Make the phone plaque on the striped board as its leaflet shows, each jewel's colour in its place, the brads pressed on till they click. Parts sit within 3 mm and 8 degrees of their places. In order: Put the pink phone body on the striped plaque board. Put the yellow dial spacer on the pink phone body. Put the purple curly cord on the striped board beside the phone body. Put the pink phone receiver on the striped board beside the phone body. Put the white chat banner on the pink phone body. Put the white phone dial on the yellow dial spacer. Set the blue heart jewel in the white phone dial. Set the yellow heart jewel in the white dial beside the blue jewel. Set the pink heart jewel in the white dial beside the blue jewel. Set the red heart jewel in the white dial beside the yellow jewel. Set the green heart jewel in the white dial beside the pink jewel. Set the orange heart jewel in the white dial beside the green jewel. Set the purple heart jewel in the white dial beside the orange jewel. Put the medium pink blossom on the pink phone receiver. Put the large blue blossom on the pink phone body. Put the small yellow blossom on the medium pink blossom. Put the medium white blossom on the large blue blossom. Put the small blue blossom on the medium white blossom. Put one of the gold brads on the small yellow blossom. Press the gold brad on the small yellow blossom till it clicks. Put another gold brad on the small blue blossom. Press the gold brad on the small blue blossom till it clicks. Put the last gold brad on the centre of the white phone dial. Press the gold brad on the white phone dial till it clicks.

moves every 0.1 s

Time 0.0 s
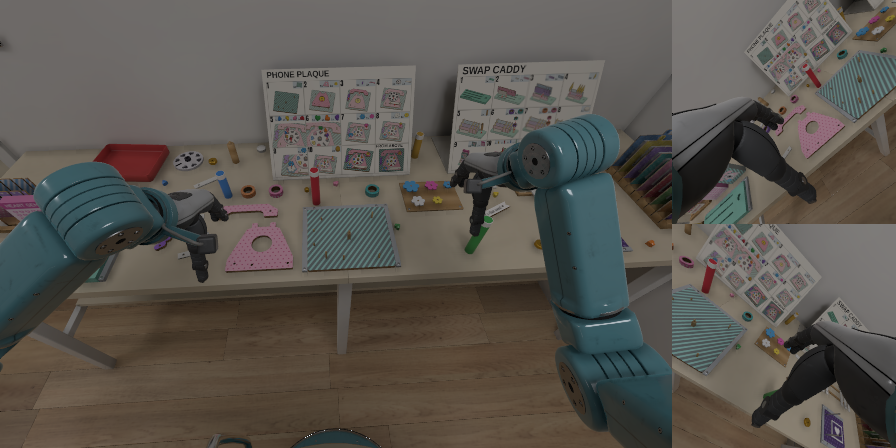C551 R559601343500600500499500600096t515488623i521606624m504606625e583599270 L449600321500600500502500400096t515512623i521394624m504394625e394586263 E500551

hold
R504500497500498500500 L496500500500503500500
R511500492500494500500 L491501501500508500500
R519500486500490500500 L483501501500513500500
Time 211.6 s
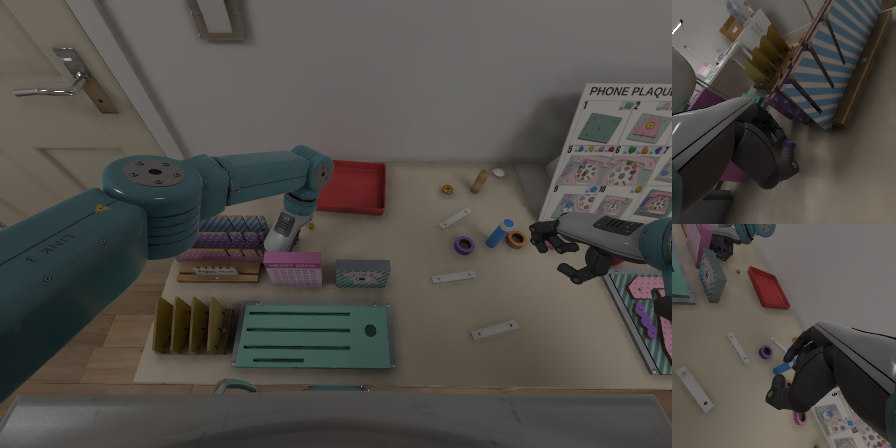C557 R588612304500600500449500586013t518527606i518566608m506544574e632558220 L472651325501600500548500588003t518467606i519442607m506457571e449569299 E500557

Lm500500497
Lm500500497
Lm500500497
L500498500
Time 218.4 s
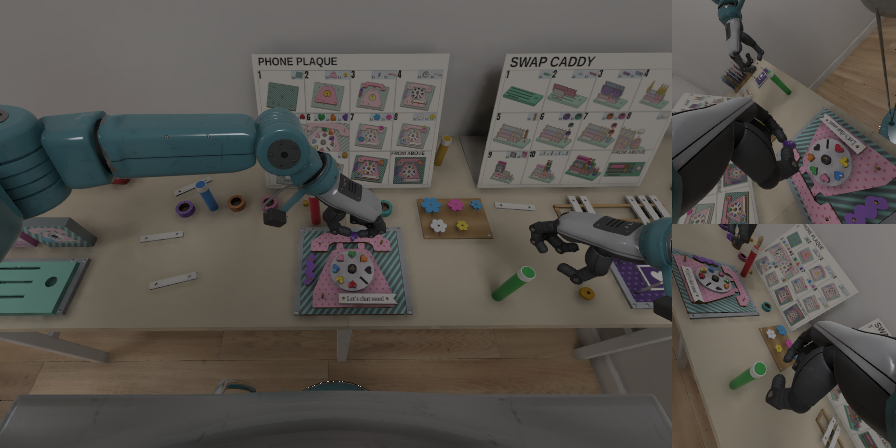C557 R588612304500600500449500586013t518527606i518566608m506544574e632558220 L508615318501600501400501508003t518467606i518442608m506456563e417554301 E500557

L501506500500496500500
L503512499500491500500
L505517499500486500500
L506519499500481500500
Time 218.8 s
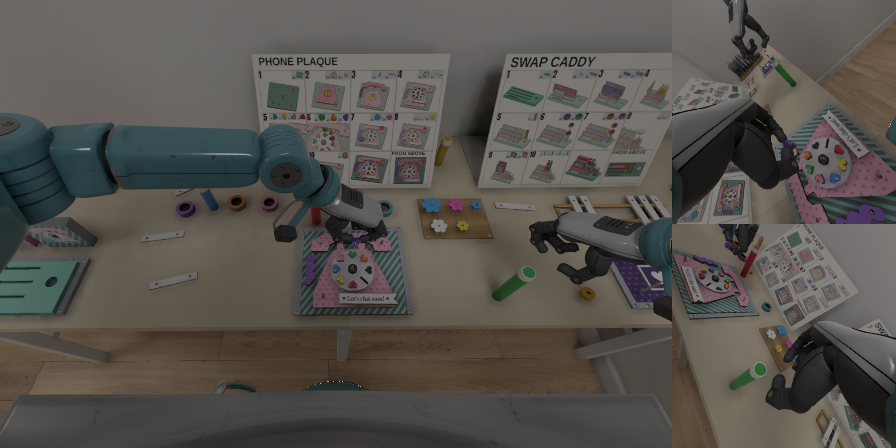C557 R588612304500600500449500586013t518527606i518566608m506544574e632558220 L509621318500600501400500492003t518467606i518442608m506456563e417556300 E500557

L508521498500476500500
L509522497500473500500
L510523497501471499500
L509524498501471499500
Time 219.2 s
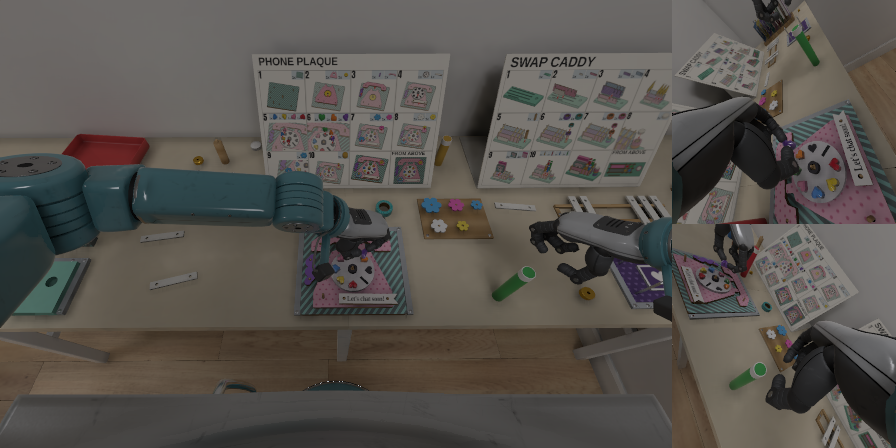C557 R588612304500600500449500586013t518527606i518566608m506544574e632558220 L513630317501600501411501454003t518466606i518442608m506456563e420566297 E500557

L508523499501474500500
L507523499501478500500
L505522499500485500500
L503520500500491500500
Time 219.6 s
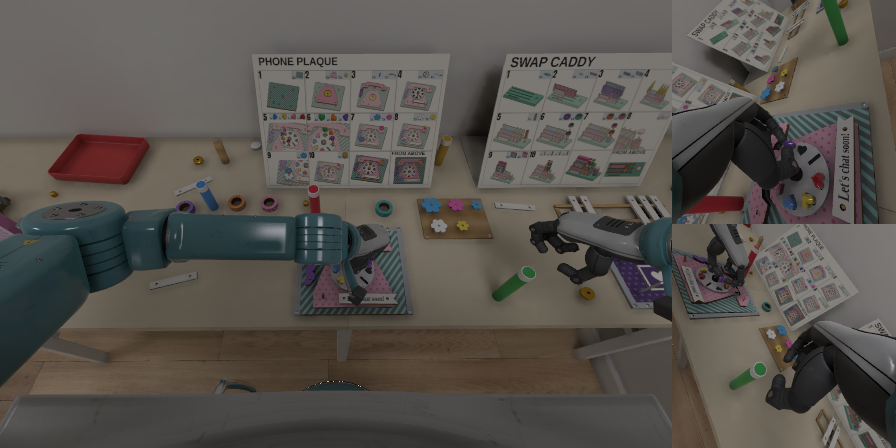C557 R588612304500600500449500586013t518527606i518566608m506544574e632558220 L516640316500600501427501431003t518467606i518442608m506456563e425579291 E500557

L501512500501496500500
hold
hold
hold
L500502500
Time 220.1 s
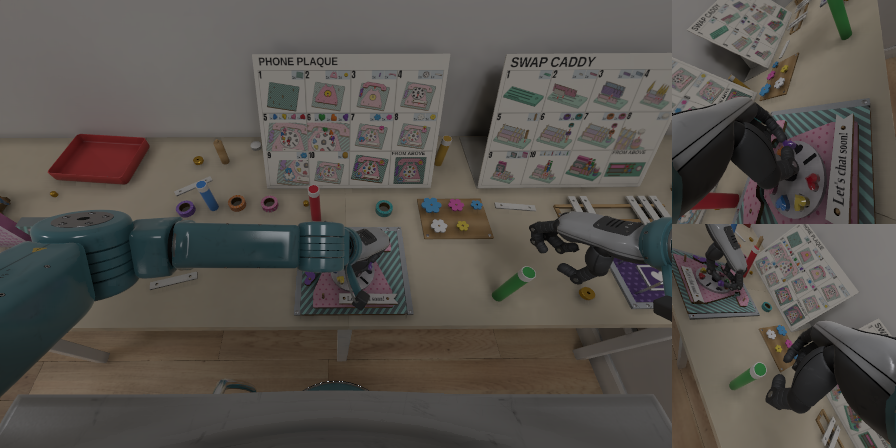C557 R588612304500600500449500586013t518527606i518566608m506544574e632558220 L516642316500600502429501430003t518467606i518442608m506456563e427581290 E500557

L500504499
L500505499
L500506500
L500506500
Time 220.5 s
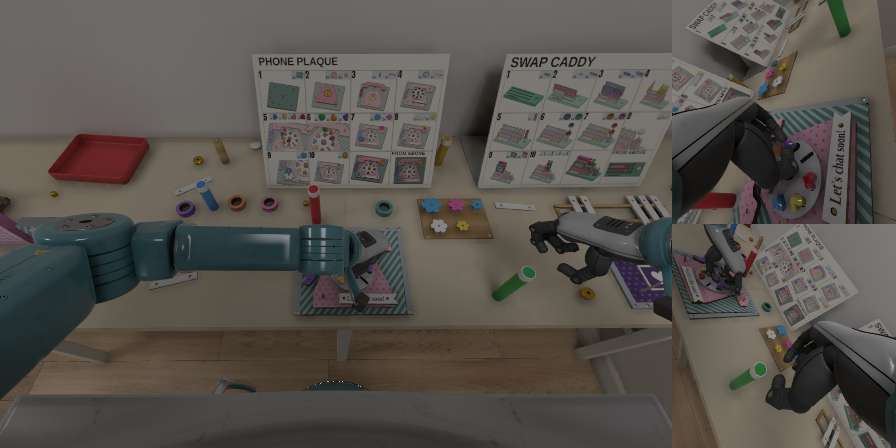C557 R588612304500600500449500586013t518527606i518566608m506544574e632558220 L516644316500600502429501430003t518467606i518442608m506456563e427582289 E500557

L500506500
L500504500
L500503500
hold
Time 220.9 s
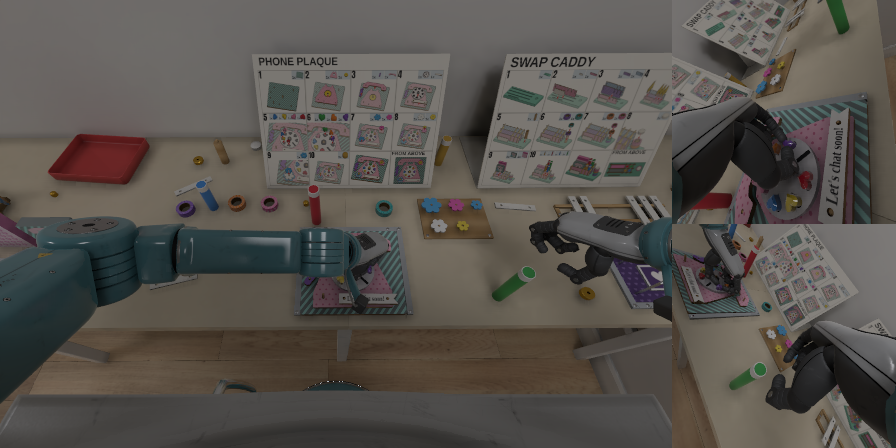C557 R588612304500600500449500586013t518527606i518566608m506544574e632558220 L516646316500600502429501430003t518466606i518442608m506456563e427583289 E500557

hold
hold
Lt500498499i501503498
Lt501500500i500501500
Lt500501500i500499500
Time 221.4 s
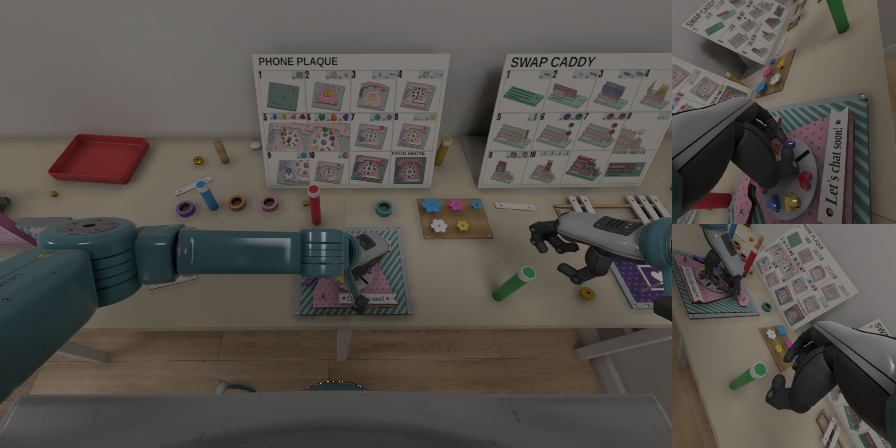C557 R588612304500600500449500586013t518527606i518566608m506544574e632558220 L516646316500600502429501430003t518467606i519441608m506456563e427583289 E500557

Lt500502501i500498500
Lt500503501i500497500
Lt500503500i500497500
Lt499503500i499497500m500500501
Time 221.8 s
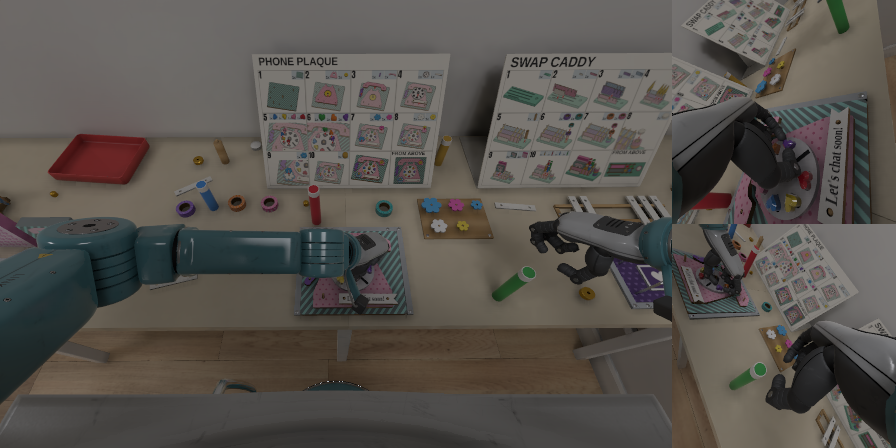C557 R588612304500600500449500586013t518527606i518566608m506544574e632558220 L516646316500600502429501430008t518470607i518438608m506456563e427583289 E500557

Lt499501499i499497499m500501505
Lm500501507
hold
R499499505500499500500t499494501i499506500 L500497500m500500503
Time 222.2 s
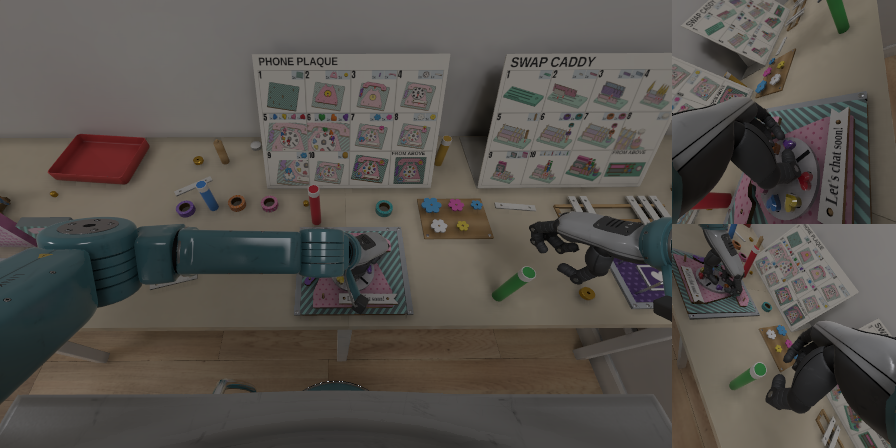C557 R588612305500600500449500586014t518527606i518567608m506544574e632558220 L516646316500600502429501430009t517471606i518436608m506457569e427583289 E500557

R496498513500496500500t499492502i499507500 L500492500
R496498514500496500500t499494501e505491520 L500491500m500500502
Rt500497499e498509506 L500495500m500500503
Ri500501500e492524496
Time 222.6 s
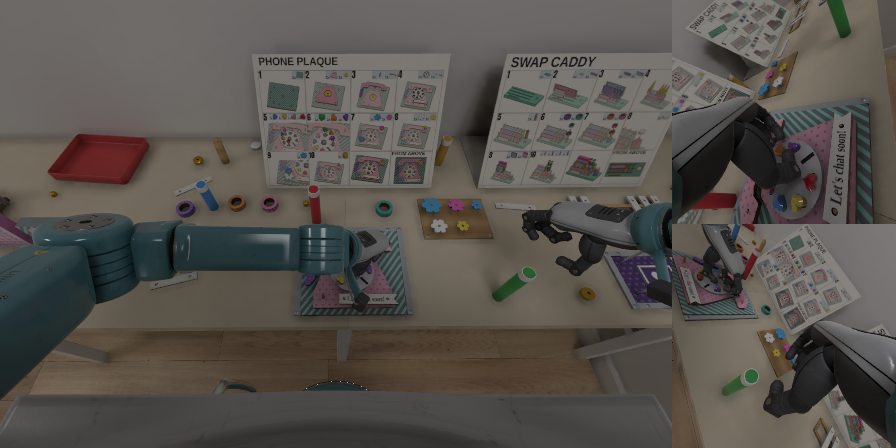C557 R587612309500600500446500584024t517520607i517573608m506544575e633556226 L516643316500600502429501430010t517471606i518435608m506457572e427582289 E500557

Rt500500499e489530494 Lm500500502
R500500500e487531495 Lm500499502
Re484533496
R498502508500498500500e488525508 L497494500t500502500i500498500
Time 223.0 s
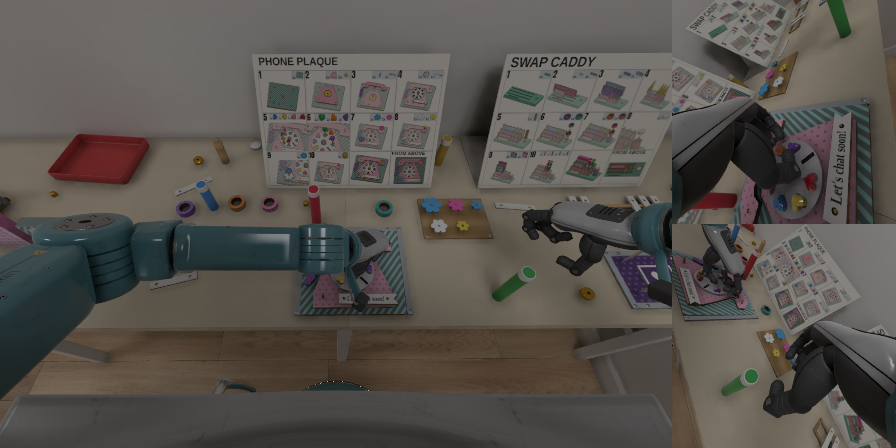C557 R587612309500600500446500584024t517520606i517574608m506544575e628570223 L516643316500600502429501430010t517471606i518435608m506456574e427582289 E500557

R493506524500493500500e497511528 L490482499e488489505
R490509538500489500500e499505545 L478474499500499500500e476485505
R489512546500488500500e492511551 L464474498500498500500e463484499
R488514549500487500500e482519553 L452477496500497500500e453483492
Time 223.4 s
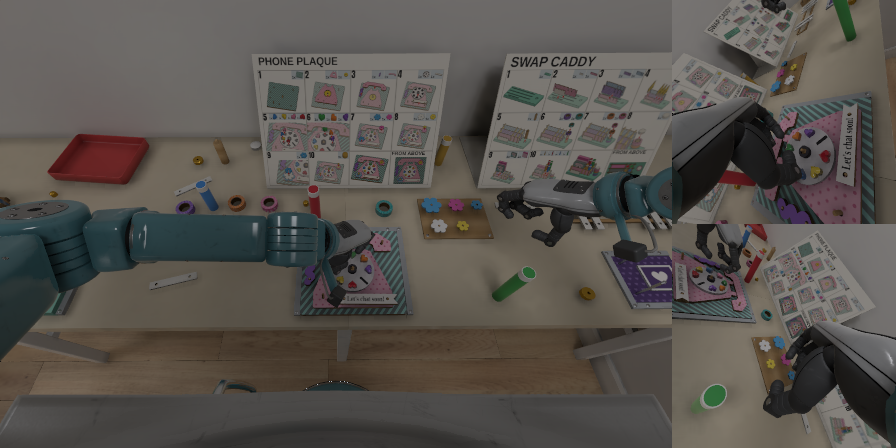C557 R582616325500600499433500574024t517520606i517574608m506544575e625575239 L504633315501600502430502428013t517473606i518433608m506456574e417577290 E500557

R486516551501486500500 L443479494499497500500e446480485
R485519553501486500500 L438481494499496500500e443477478
R485522553501486500500 L436483494499496500500e444474472
R486524550501486500500 L435485494499496501500
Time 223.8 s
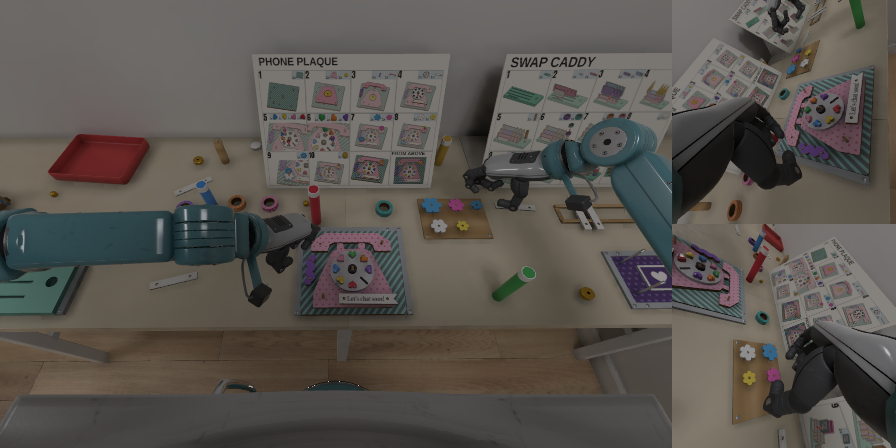C557 R576625347499600499419500558024t517520606i517574608m506544575e612582263 L478625312501600502434502425013t517473606i518433608m506456574e393567281 E500557

R488527542501488499500 L435485493499496501500
R491528532501491499500 L435485493499496500500
R495527519501495500500 L436486493500496500500
R498523509501498500500 L436487493500496500500
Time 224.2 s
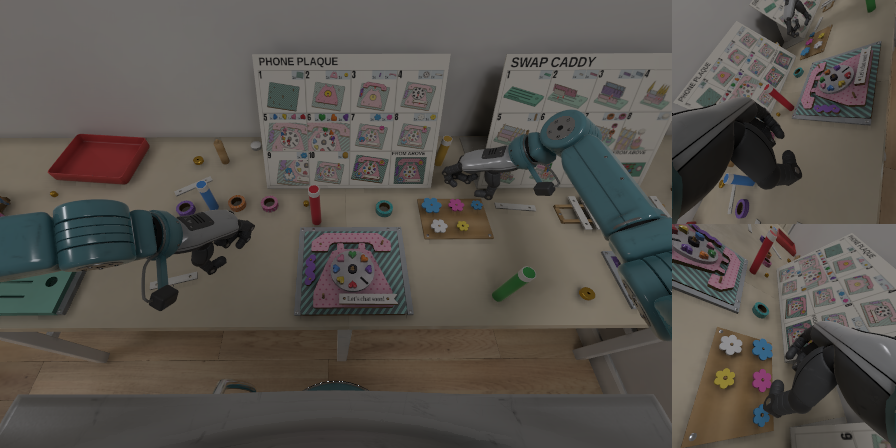C557 R573636359499600499412499548024t517520606i517574608m506544575e598581280 L451619309500600502439502421013t517473606i518433608m506456574e374554261 E500557

R500513503 L436486492499496500500
R500504501 L436486491499495500500
L436486491499494501500
L438486492499494501500
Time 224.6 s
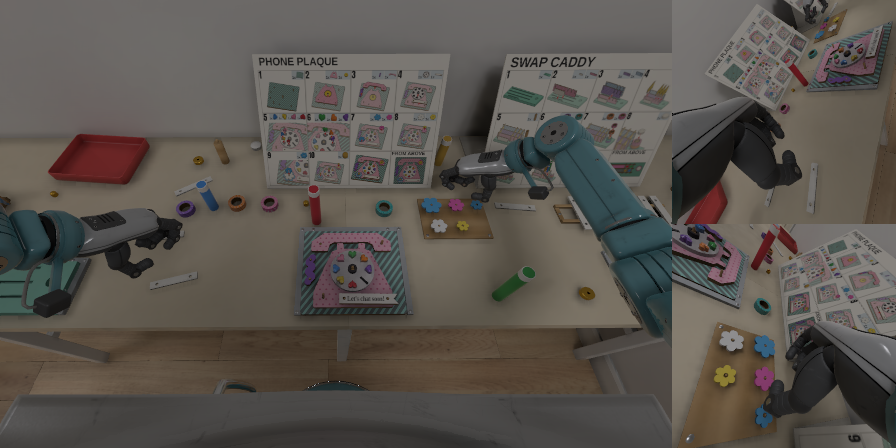C557 R572638360499600500412499548024t517520606i517574608m506544575e596582281 L423612305500600501445501416013t517473606i518433608m506456574e365539237 E500557

L444487492499495500500
L453489492500496500500e501483464
L464493494500496500500e502491474
L475497496
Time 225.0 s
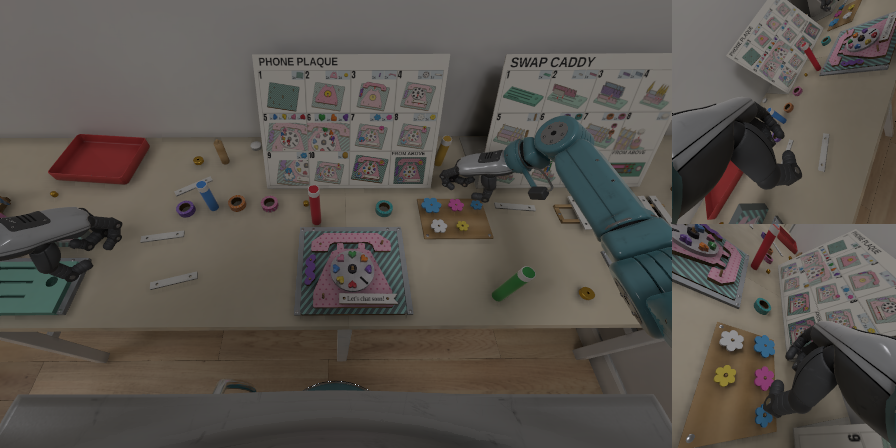C557 R572638360499600500413499548024t517520606i517574608m506544575e596582281 L405608302501600501451501413013t517473606i518433608m506456574e366532222 E500557

L487500498
hold
hold
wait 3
L501500499
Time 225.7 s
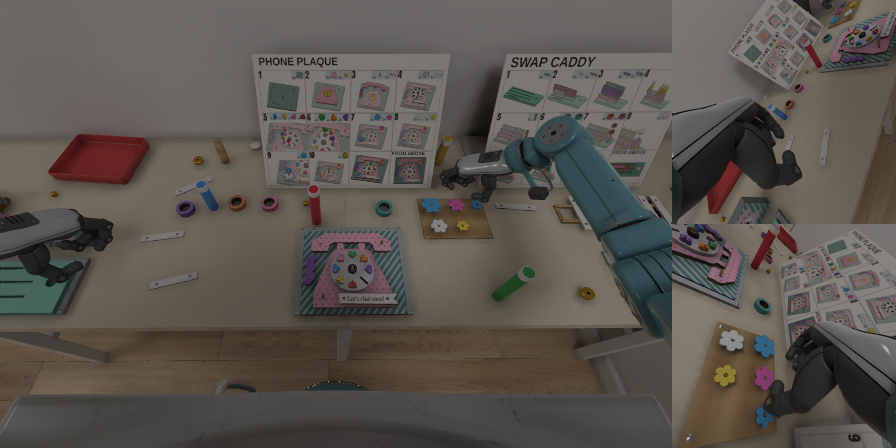C557 R572638360500600500413499548024t517520606i517574608m506544575e596582281 L403608301500600501451501413013t517473606i518433608m506456574e366531220 E500557

hold
hold
L500500500500499500500
hold
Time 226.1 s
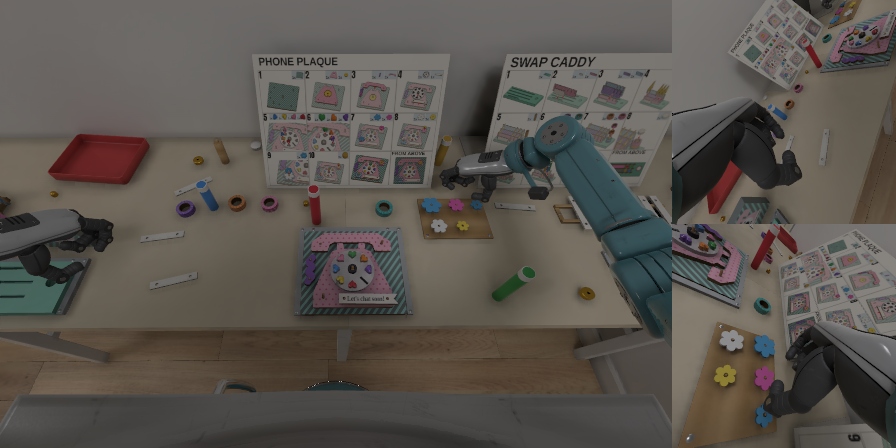C557 R572638360500600500413499548024t517520606i517574608m506544575e596582281 L403608301500600501451501413013t517473606i518433608m506456574e366531220 E500557

R500502500
R501509501
R500515501
R500517500
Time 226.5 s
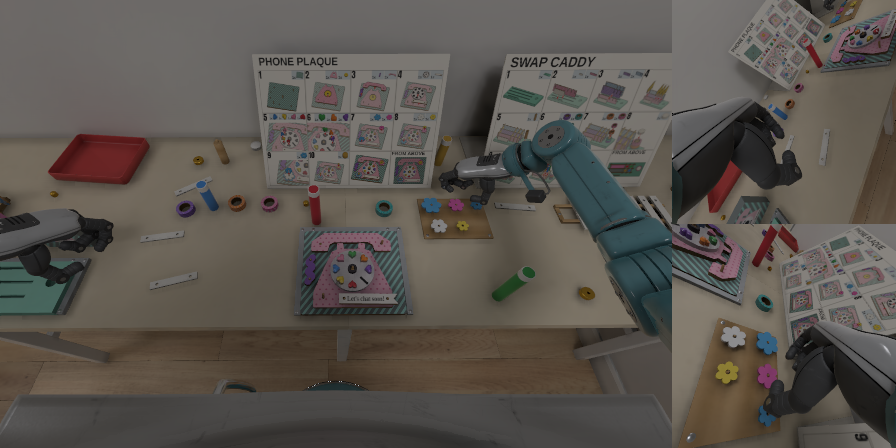C557 R573641360499600500413499548024t517520606i517574608m506544575e595582281 L403608301500600501451501413013t517473606i518433608m506456574e366531220 E500557

R500517499
R500515500
R500512500
R500508500
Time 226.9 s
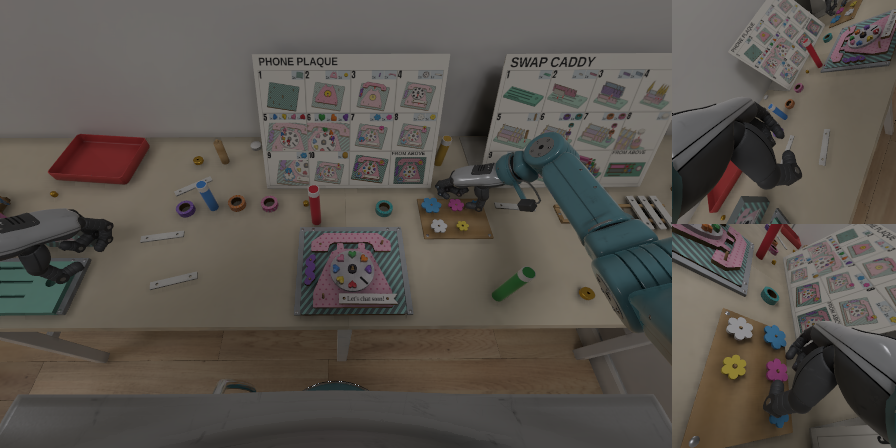C557 R573648360499600500413499548024t517520606i517574608m506544575e592583282 L403608301500600501451501413013t517473606i518433608m506456574e366531220 E500557

R500505500
R500503500
hold
R500501500
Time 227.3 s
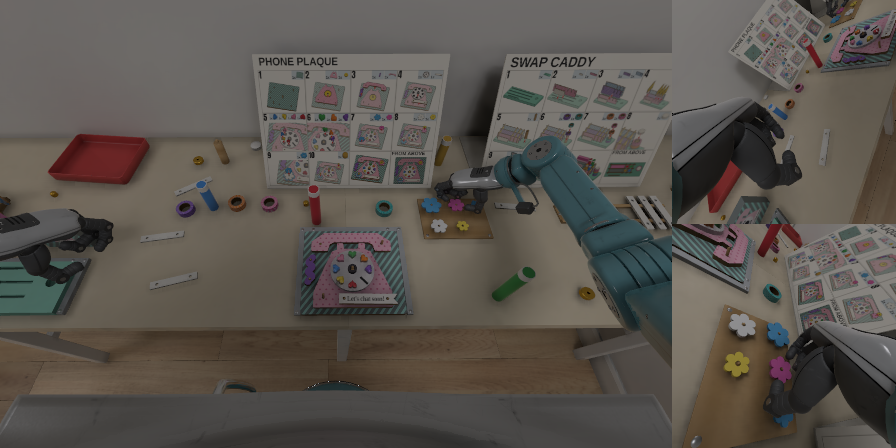C557 R573649360499600500413499548024t517520606i517574608m506544575e591583283 L403608301500600501451501413013t517473606i518433608m506456574e366531220 E500557

Ri500499500
Rt500504500i500495500
hold
Rt500505500i500495500
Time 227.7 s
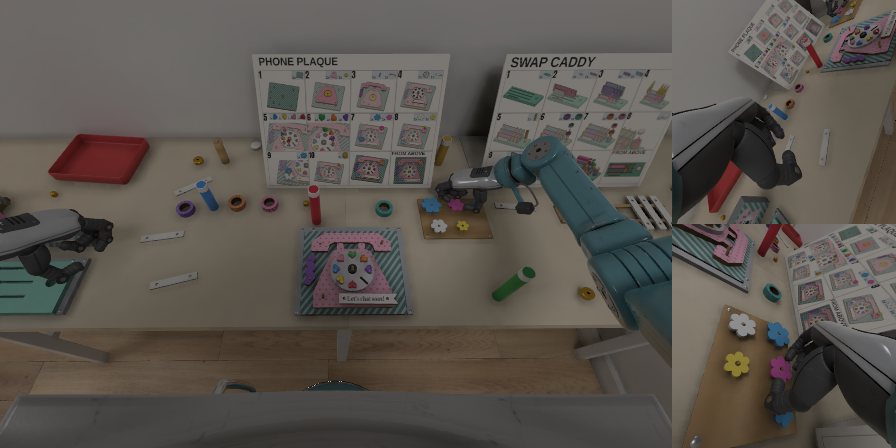C557 R573650360500600500413499548019t517523606i517569608m506544574e591583283 L403608301500600501451501413013t517473606i518433608m506456574e366531220 E500557

Ri501495500
Rt500498500i500499500
Rt500500499i500498499m500500499
Rt500502499i500497498m500500497
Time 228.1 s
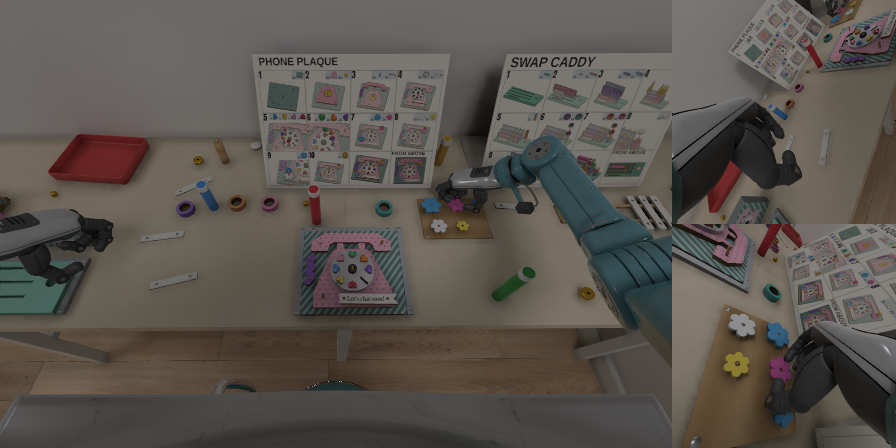C557 R573649360500600500413499548019t517522606i517568608m506544574e591583283 L403608301500600501451501413013t517473606i518433608m506456574e366531220 E500557

hold
Rt501504499i501496499m500500497
Rt501504499i501495499m500500497
Rt500505498i501494498m500500497
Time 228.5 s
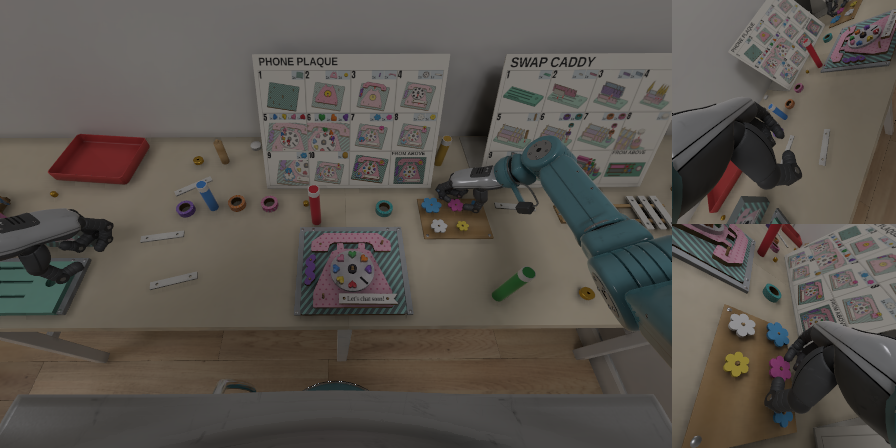C557 R573649360500600500413499549018t517524607i517568608m506544570e591583283 L403608301500600501451501413013t517473606i518433608m506456574e366531220 E500557

Rm500500497
hold
R500497500m500500497
R500492500
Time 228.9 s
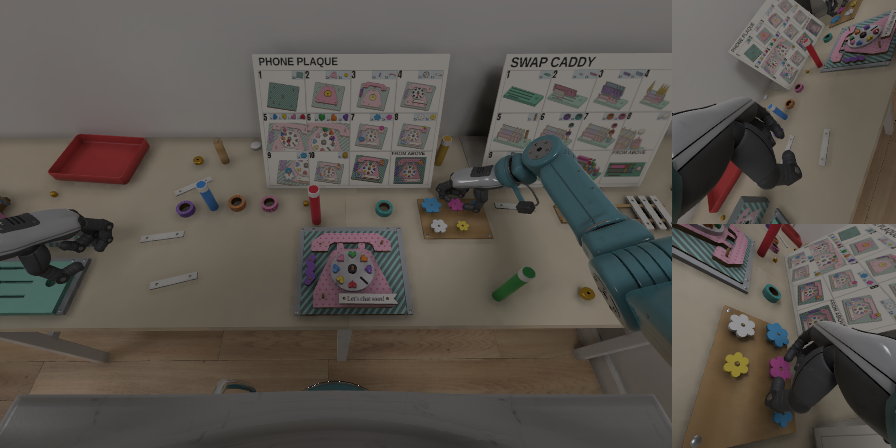C557 R573649360500600500413499549018t517524607i517568608m506544567e592583283 L403608301500600501451501413013t517473606i518433608m506456574e366531220 E500557

R496484498m500500497
R491477494
R478477487m500501497
R464482480
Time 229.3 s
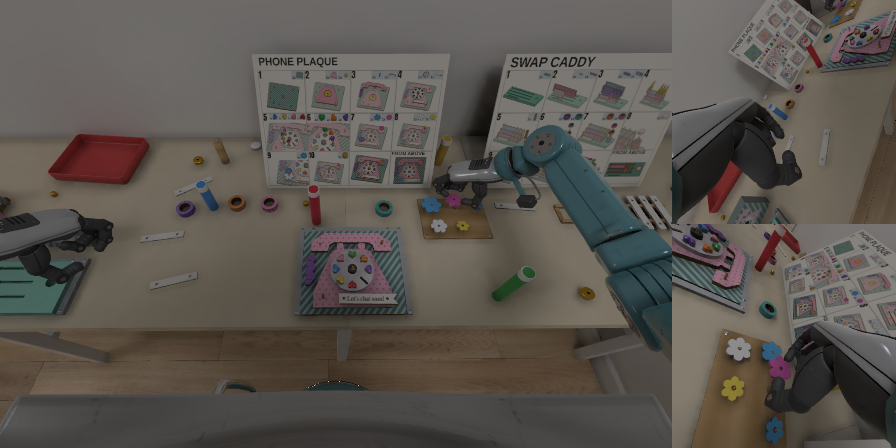C557 R566640356500600501413500549018t517524607i517568608m506545563e596585278 L403608301500600501451501413013t517473606i518433608m506456574e366531220 E500557

R453488474
R448492470
R445495469500501501500
R445498470
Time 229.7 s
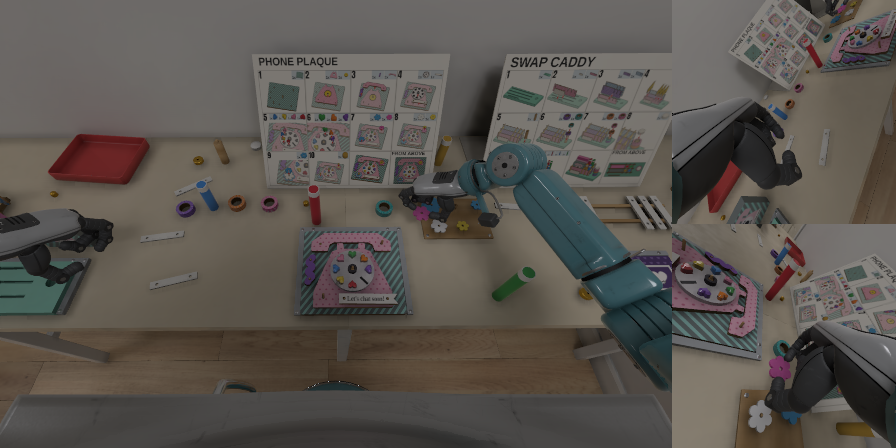C557 R547637345500600501413500549018t517524607i517568608m506545563e596591270 L403608301500600501451501413013t517473606i518433608m506456574e366531220 E500557

R449502472
R456506475
R468510482
R479514488
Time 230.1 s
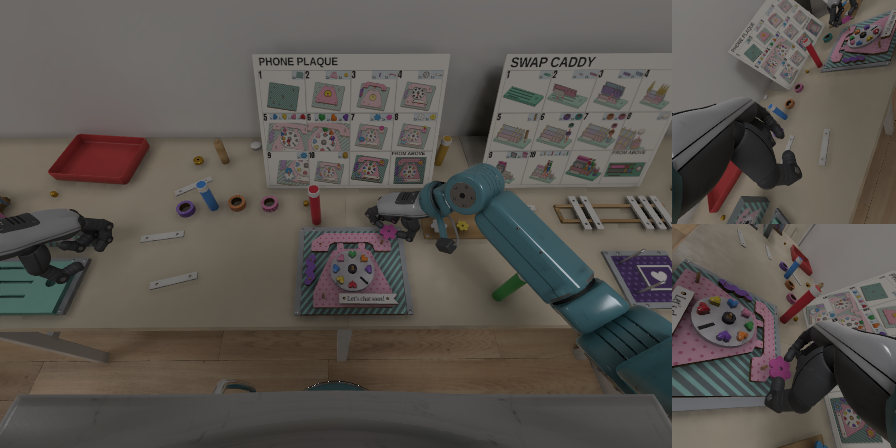C557 R528639334500600501413499550018t517524607i517568608m506545563e591597266 L403608301500600501451501413013t517473606i518433608m506456574e366531220 E500557

R489512494
hold
hold
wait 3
R501500500
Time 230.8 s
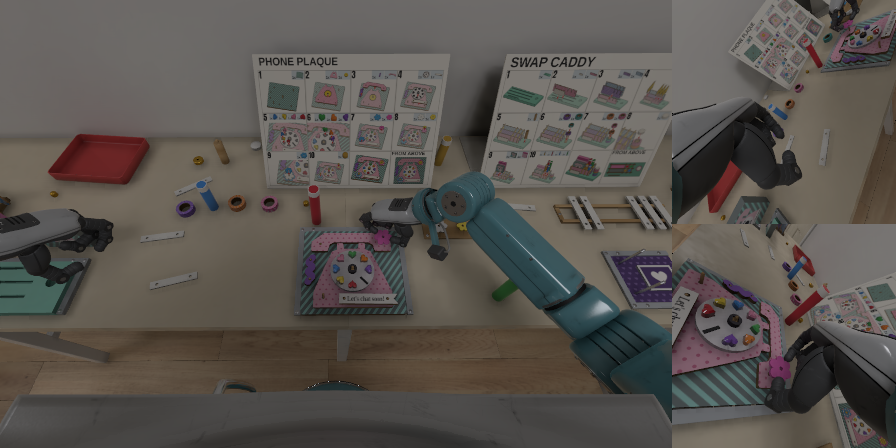C557 R526642333499600501413499549018t517524607i517568608m506545563e589598265 L403608301500600501451501413013t517473606i518433608m506456574e366531220 E500557

hold
hold
hold
R500501500
R500503500
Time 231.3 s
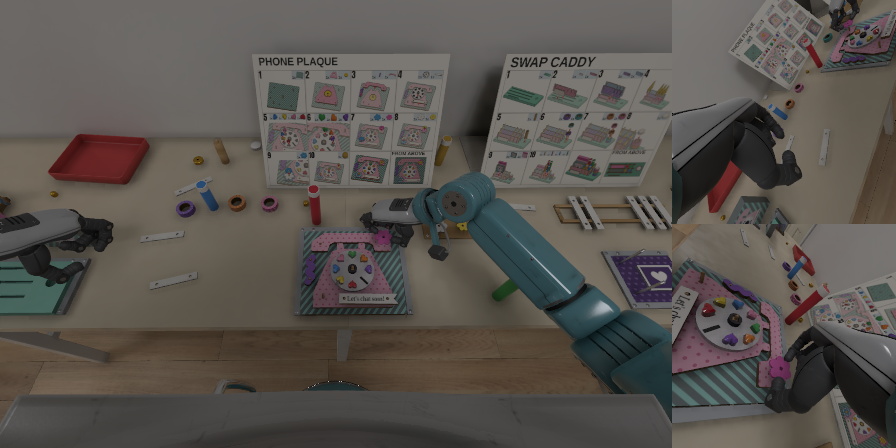C557 R526642333499600501413499549018t517524607i517568608m506545563e589598264 L403608301500600501451501413013t517473606i518433608m506456574e366531220 E500557

R500505500
R500506500
R500505500
R500504500
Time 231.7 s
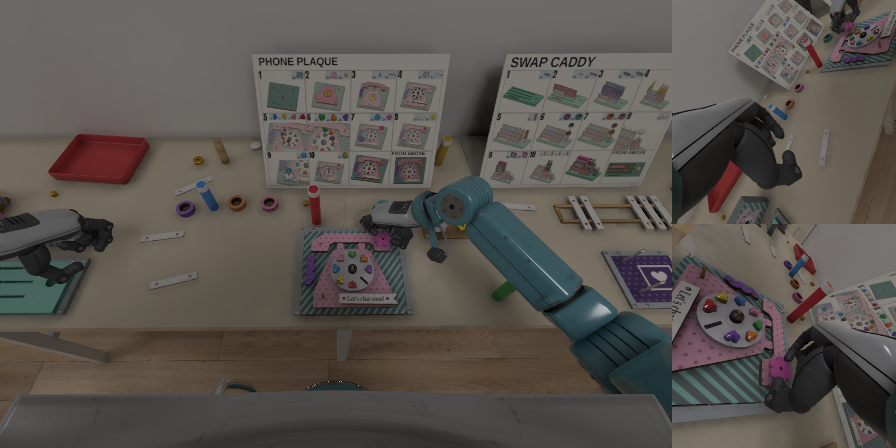C557 R526644333499600501413499549018t517524607i517568608m506545563e589598264 L403608301500600501451501413013t517473606i518433608m506456574e366531220 E500557

R500504499
R500506499
R500507500
R500506500
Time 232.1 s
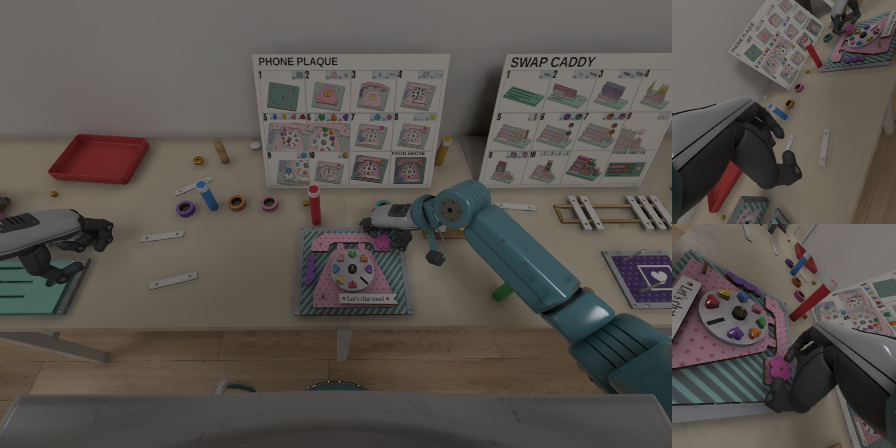C557 R526647332499600500413499549018t517524607i517568608m506545563e589599264 L403608301500600501451501413013t517473606i518433608m506456574e366531220 E500557

R500504500
R500503500
R500502500
hold
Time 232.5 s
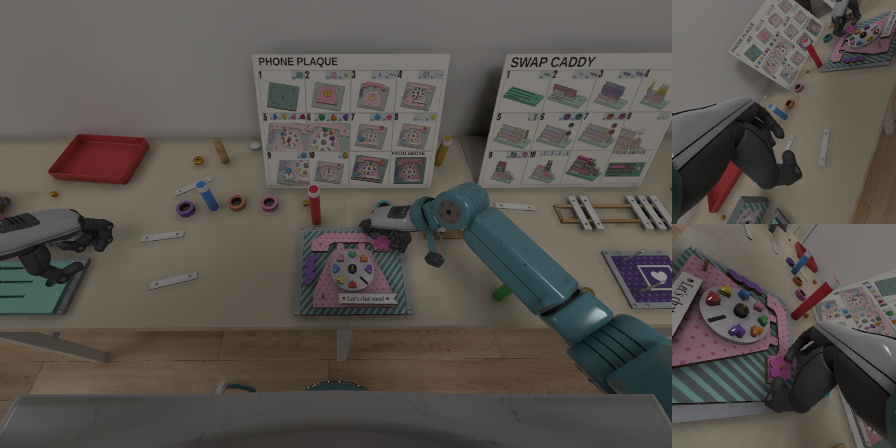C557 R526648332499600501413499549018t517524607i517568608m506545563e588599263 L403608301500600501451501413013t517473606i518433608m506456574e366531220 E500557

hold
Rt500504498i501494498
Rt500502499i500497499
Rt500499500i500501500
